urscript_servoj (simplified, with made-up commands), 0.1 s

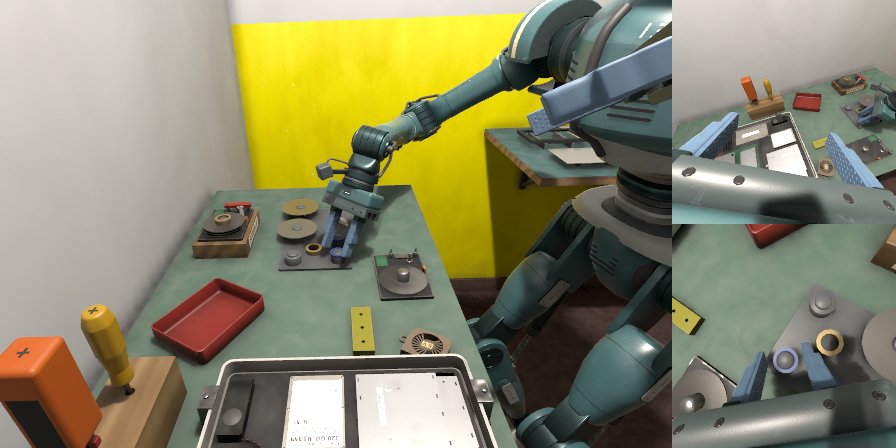R joints 46 37 -58 101 -133 70 21, 525 -119 39, 42 27 -87, 53 -84 0, 44. L joints 16 85 14 136 -98 58 6, 432 268 381, 81 -36 -46, -54 -78 -33, 110. Torso joints 388. Base. Camera 657 532 461, -17 -86 -49, -98 22 -3
right: servoj([0.7946, 0.6394, -1.0074, 1.7671, -2.3295, 1.2207, 0.3656])
right: rq_move(153)
left: servoj([0.2844, 1.4807, 0.2452, 2.3670, -1.7114, 1.0077, 0.1057])
left: rq_move(0)
set_torso([0.388])
set_base([0.000, 0.000, 0.0000])

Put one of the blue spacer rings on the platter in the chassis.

right: rq_move(245)
